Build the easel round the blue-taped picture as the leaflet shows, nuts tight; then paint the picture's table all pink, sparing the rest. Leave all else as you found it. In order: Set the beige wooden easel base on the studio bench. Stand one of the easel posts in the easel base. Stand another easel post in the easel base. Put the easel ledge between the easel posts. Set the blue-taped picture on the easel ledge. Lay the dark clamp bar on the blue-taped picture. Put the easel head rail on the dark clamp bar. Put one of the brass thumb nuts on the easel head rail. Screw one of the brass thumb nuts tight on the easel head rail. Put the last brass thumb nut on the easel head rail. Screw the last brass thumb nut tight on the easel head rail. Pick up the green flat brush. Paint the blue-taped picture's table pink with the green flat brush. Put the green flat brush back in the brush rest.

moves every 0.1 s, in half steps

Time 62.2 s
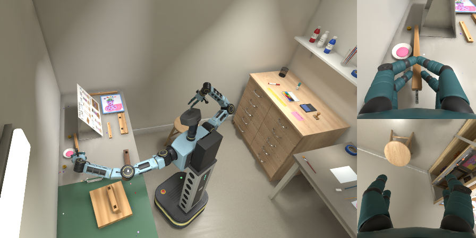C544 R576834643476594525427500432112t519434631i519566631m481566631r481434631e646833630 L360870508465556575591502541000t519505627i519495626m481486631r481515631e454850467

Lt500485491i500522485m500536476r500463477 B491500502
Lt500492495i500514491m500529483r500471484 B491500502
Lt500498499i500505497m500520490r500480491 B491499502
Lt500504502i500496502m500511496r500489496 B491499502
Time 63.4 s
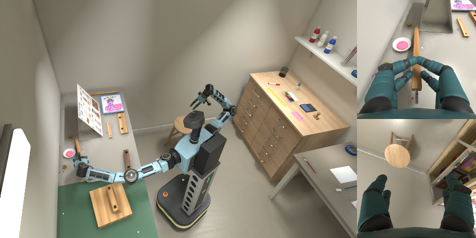C544 R580834638476594525428500431112t519434631i519566631m481566631r481434631e650833625 L365870500464556575591502542000t519505626i519495625m481486631r481515631e461850460

Lt500500501i500502499m500518492r500483493
Lt500506503i500492503m500508497r500492497
Lt500508503i500490504m500506498r500495498
Lt500506502m500506498
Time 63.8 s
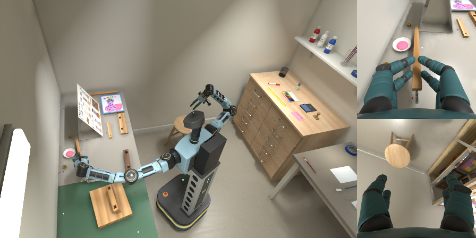C544 R580834638476594525428500431112t519434631i519566631m481566631r481434631e650833625 L365870500464556575591502542007t519512629i519488628m481485631r481517631e461850460

Lt500493497i500510495m500521491r500479491
Lt500480489i500528483m500535479r500465480
Lt500475485i500534476m500541471r500459472
Lt500484490i500523484m500538475r500462475
Lt500491495i500514491m500530483r500469483
Lt500497499i500506497m500522490r500478490
Lt500503502i500497502m500513495r500487495
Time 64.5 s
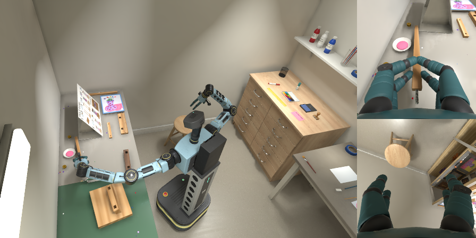C544 R580834638476594525428500431112t519434631i519566631m481566631r481434631e650833625 L365870500464556575591502542000t519506627i519495625m481486631r481516631e461850460

Lt500508503i500489504m500505498r500495498
Lt500507503i500490504
Lt500497499i500503499m500516494r500484494
Lt500483491i500523487m500531482r500468483
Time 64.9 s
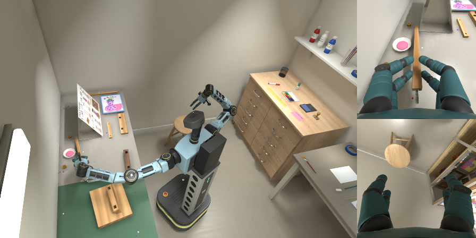C544 R580834638476594525428500431112t519434631i519566631m481566631r481434631e650833625 L365870500464556575591502542004t519510629i519490628m481486631r481517631e461850460

Lt500475485i500534476m500541471r500458472
Lt500482489i500526481m500540472r500459473
Lt500489494i500517489m500533480r500467481
Lt500495498i500509496m500525488r500475488
Lt500501501i500499500m500516493r500484494
Lt500508503i500490504m500506498r500494498
Li500490504m500505498r500495498
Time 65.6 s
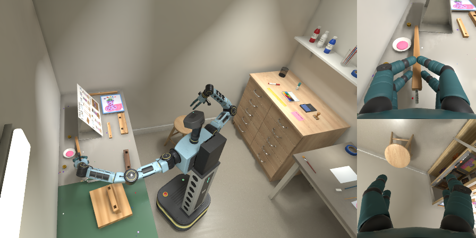C544 R580834638476594525428500431112t519434631i519566631m481566631r481434631e650833625 L365870500464556575591502542003t519510628i519491627m481485631r481517631e461850460

Lt500504502i500495503m500507498r500492498
Lt500489495i500515492m500524488r500476488
Lt500478488i500531480m500537476r500462477
Lt500476486i500533477m500541471r500459472
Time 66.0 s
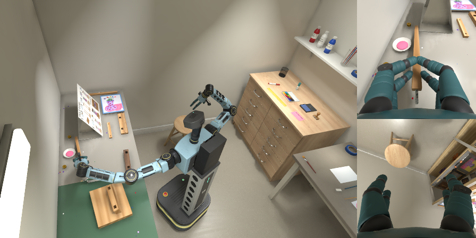C544 R580834638476594525428500431112t519434631i519566631m481566631r481434631e650833625 L365870500464556575591502542000t519505626i519496625m481486631r481515631e461850460

Lt500485491i500522485m500537476r500463477
Lt500491495i500513492m500529484r500471484
Lt500498499i500504498m500520491r500480491
Lt500504502i500495502m500511496r500489496
Lt500507503i500490504m500505498r500495498
hold
Lt500497499i500504499m500516494r500484494
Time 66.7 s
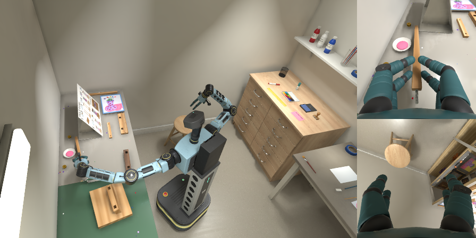C544 R580834638476594525428500431112t519434631i519566631m481566631r481434631e650833625 L365870500464556575591502542007t519511629i519488628m481485631r481517631e461850460

Lt500484492i500523488m500531483r500469484
Lt500475485i500534476m500541471r500459472
Lt500482488i500527480m500540472r500460473
Lt500488494i500517489m500533481r500467481
Lt500495498i500509495m500525488r500475488
L510498492497498499500t500501501i500499500m500516494r500484494
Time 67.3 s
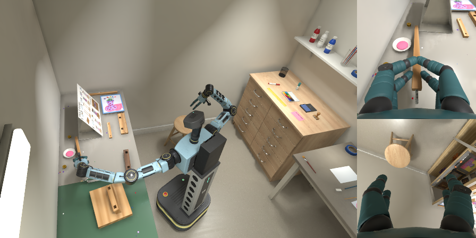C544 R580834638476594525428500431112t519434631i519566631m481566631r481434631e650833625 L365870500464556575591502542000t519506627i519495625m481486631r481516631e461850460

L521496481494494496500t500507503i500490504m500506498r500494498
L537496471491490492500t500507503i500490504m500506498r500495498
L554496466488486489500t500505502i500493503m500506498
L567498472484482489500t500490495i500514493m500523489r500477489
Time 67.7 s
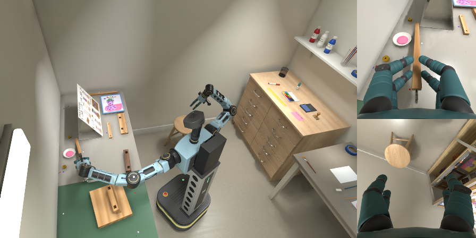C544 R580834638476594525428500431112t519434631i519566631m481566631r481434631e650833625 L370870496462561570588501547010t519512630i519487629m481485632r481517631e467847451

L576500482483478487500t500478488i500530481m500536477r500463478
L580504495483476487500t500476485i500534476m500541471r500459472
L582506505486474488500t500485491i500523485m500537476r500463477
L580510514486474490500t500491495i500514492m500530483r500470484
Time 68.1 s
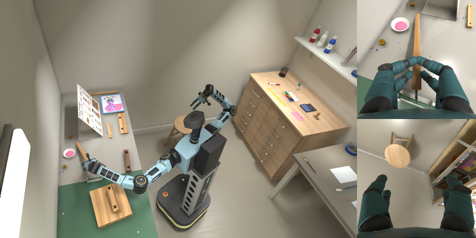C544 R580834638476594525428500431112t519434631i519566631m481566631r481434631e650833625 L383871494458570557580500560000t519505626i519495625m481486631r481515631e480837440

L580512518488472489500t500497499i500506497m500521490r500479491
L575516524488474489500t500503502i500497502m500512496r500488496
L572520527489474487500t500507503i500490504m500505498r500495498
L568526528492474488500e530456501
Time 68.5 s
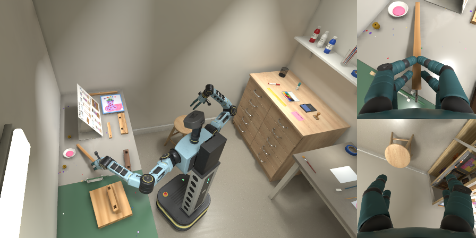C544 R580834638476594525427500431112t519434631i519566631m481566631r481434631e650833625 L397874497453577544569501573000t519508628i519492627m481485632r481516631e489827437

L566530529492474490500t500498499i500502499m500515494r500486494e525460505
L564532530495476491500t500485492i500521488m500530484r500470485
L564534530496478493500t500476485i500534475m500541471r500459472
L562538530498480494500t500481488i500528479
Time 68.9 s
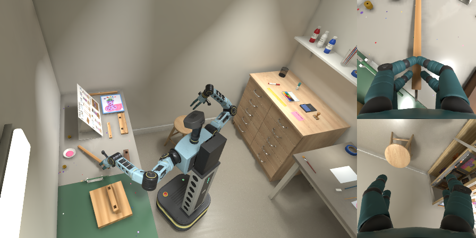C544 R580834638476594525428500431112t519434631i519566631m481566631r481434631e650833625 L408880502451581533557500582000t519505626i519495625m481486631r481515631e493820438

L559540533499480496500t500488493i500519488m500534479r500467480
L550538530501484497500t500494498i500510495m500526487r500475488
L537530524502488499500t500501501i500501500m500517493r500484494
L522522516t500507503i500492503m500507497r500493498
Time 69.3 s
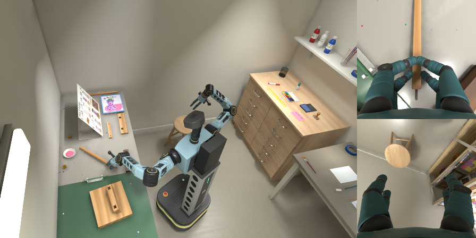C544 R580834638476594525428500431112t519434631i519566631m481566631r481434631e650833625 L417887508449582527547500588000t519506627i519494626m481486631r481516631e494815440

L511518509t500507503i500490504m500505498r500495498
L505512503499500498500i500492503m500506498r500494498
Lt500491496i500512494m500523489r500477490
Lt500479488i500529482m500536478r500464478
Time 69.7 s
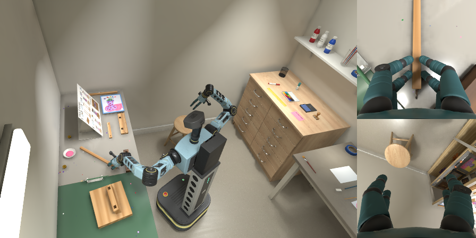C544 R580834638476594525428500431112t519434631i519566631m481566631r481434631e650833625 L418890509449582527547500588006t519511629i519488628m481485631r481516631e493815441

Lt500476485i500534476m500541471r500459471
Lt500485491i500522485m500537476r500463476
Lt500491495i500514492m500530483r500470484
Lt500497499i500505497m500521490r500479490
Lt500504502i500496502m500512496r500488496
Lt500508503i500490504m500506498r500495498
Lt500507503m500506498
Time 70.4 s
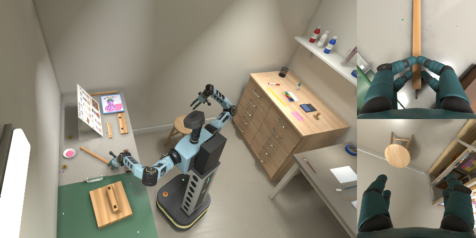C544 R580834638476594525428499431112t519434631i519566631m481566631r481434631e650833625 L418890509449582527547500588001t519509628i519492627m481485631r481516631e493815441

Lt500496499i500505498m500518493r500482493
Lt500482491i500524486m500532481r500467482
Lt500475485i500534476m500541471r500458472
Lt500483489i500524483m500539474r500461474
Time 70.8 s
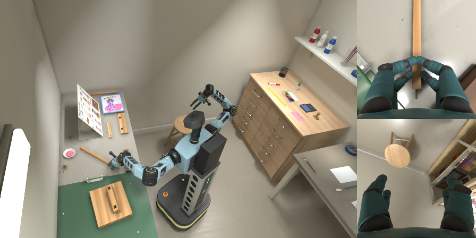C544 R580834638476594525428500431112t519434631i519566631m481566631r481434631e650833625 L418890509449582527547500588000t519506627i519495625m481486631r481516631e493815441

Lt500490494i500515491m500531482r500469482
Lt500496498i500507497m500523489r500477489
Lt500502501i500498501m500514494r500486494
Lt500508503i500489504m500505498r500495498
hold
Lt500503501i500494502m500508497r500492497
Lt500488495i500515493m500524489r500476489
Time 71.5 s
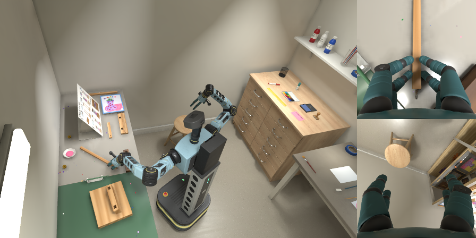C544 R580834638476594525428499431112t519434631i519566631m481566631r481434631e650833625 L418890509449582527547500588010t519513630i519486628m481485631r481517631e493815441

Lt500477488i500531481m500537477r500463477
Lt500477486i500533477m500541471r500459472
Lt500485491i500522485m500536476r500463477
Lt500492495i500513492m500529484r500471484
Lt500498499i500505498m500520491r500479491
Lt500504502i500495502m500511496r500489496
Lt500507503i500490504m500505498r500495498
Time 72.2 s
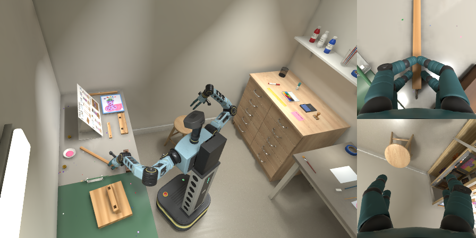C544 R580834638476594525428499431112t519434631i519566631m481566631r481434631e650833625 L418890509449582527547500588000t519508628i519493626m481485631r481516631e493815441

hold
Lt500497499i500504499m500516494r500484494
Lt500484491i500523487m500531482r500468483
Lt500475485i500534476m500541471r500458472
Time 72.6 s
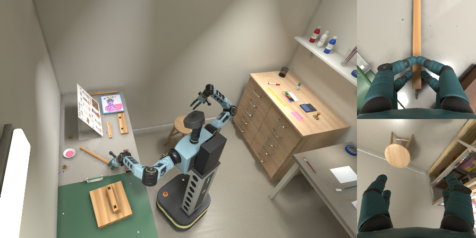C544 R580834638476594525428500431112t519434631i519566631m481566631r481434631e650833625 L418890509449582527547500588000t519506627i519495626m481486631r481516631e493815441

Lt500482489i500527481m500540472r500460473
Lt500489494i500517489m500533480r500467481
Lt500495498i500509495m500525488r500475488
Lt500501501i500499500m500516494r500484494
Lt500507503i500490504m500506498r500494498
Lt500508503i500490504m500505498r500495498
Lt500510503i500488504m500501499r500499499
Lt500513502i500486503m500494499r500505499
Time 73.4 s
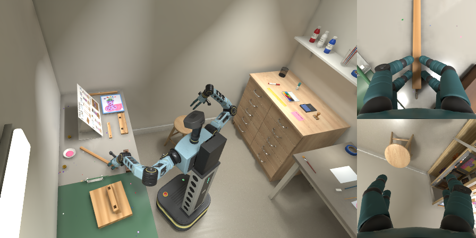C544 R580834638476594525428499431112t519434631i519566631m481566631r481434631e650833625 L418890509449582527547500588012t519514630i519486629m481484631r481517631e493815441

Lt500514501i500487502m500491500r500508500
Lm500491500r500508500
Lt500505500m500494500r500505500
Lt500501500i500498500
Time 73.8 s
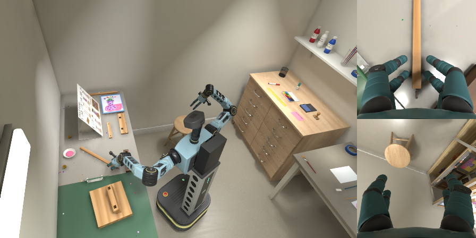C544 R580834638476594525428499431112t519434631i519566631m481566631r481434631e650833625 L418889509449582527547500588037t519527631i519474631m481476631r481525631e493815441

Lt500499500i500500501
Li500501500
hold
L502490499t500499500
L502458499t500499500i500501500
L502428499
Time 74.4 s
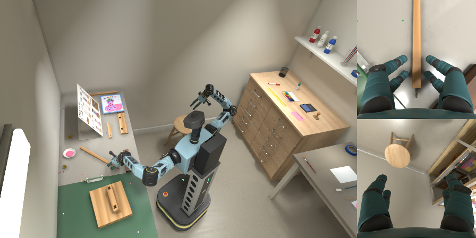C544 R580834638476594525428500431112t519434631i519566631m481566631r481434631e650833625 L418887509449582527547500588035t519526631i519474631m481475631r481525631e494814441

L502408499
L502412499
L500442500
L500474500
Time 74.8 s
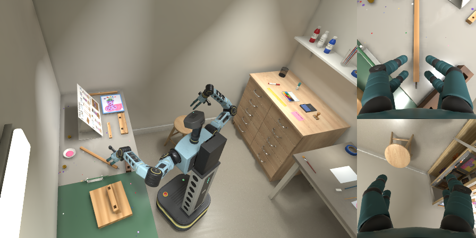C544 R580834638476594525428499431112t519434631i519566631m481566631r481434631e650833625 L418873509449582527547500588034t519525631i519475631m481475631r481525631e498813440

hold
hold
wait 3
L499500498
hold
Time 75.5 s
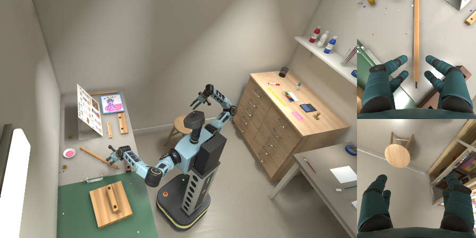C544 R580834638476594525428499431112t519434631i519566631m481566631r481434631e650833625 L418872509449582527547500588034t519525631i519475631m481475631r481525631e498813440

hold
hold
B502501497
B509507486
B519515469
